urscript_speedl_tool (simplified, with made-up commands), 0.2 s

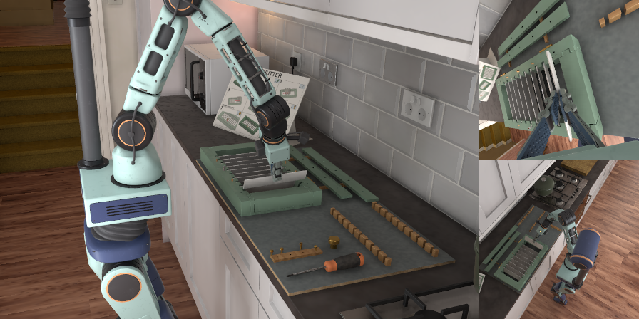R 112 599 1416, 9 84 54, 27 50 -82, 5. Base. Camera 712, 0 36 93, 100 -1 0

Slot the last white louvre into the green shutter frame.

speedl(in_tool([0.001, -0.001, 0.027, -0.04, 0.00, -0.01]), a=5)
rq_move(255)
set_base([0.000, 0.000, 0.00])
